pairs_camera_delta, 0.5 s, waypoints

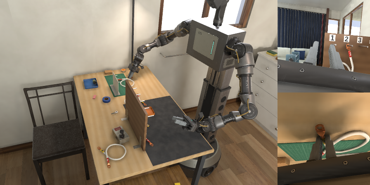R -88 -143 2153, -43 88 22, 62 46 -64, 9. L 215 160 1334, -87 -26 -42, -28 -43 86, 26. Base. Camera 1924, 3 -82 -57

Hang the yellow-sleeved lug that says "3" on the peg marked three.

R: position x=+2 y=-41 z=-28 rotation rx=+0.0 ry=+0.0 rz=+0.1 grip=-9 | base forward=+0 left=+0 turn_left=+0.0
